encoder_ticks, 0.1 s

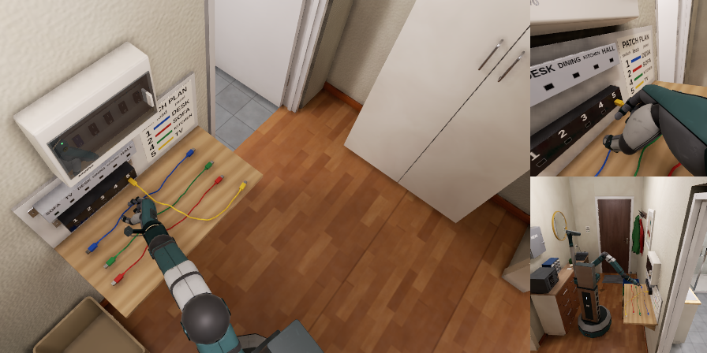R joints 97 37 101 -20 67, 11 -705 157, 48 -66 -59, -81 -59 0, 21, tips 15 22 124, 15 71 126, 7 44 74. Torso joints 614. Base. Camera 97 -104 1373, -37 -32 -87, -77 62 11
3151,2469,3196,1821,2805,21,15,22,124,15,71,126,7,44,74,614,0,0,2048

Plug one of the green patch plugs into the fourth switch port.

3152,2470,3195,1821,2805,21,15,21,124,15,71,126,7,44,74,614,-60,-3,2110
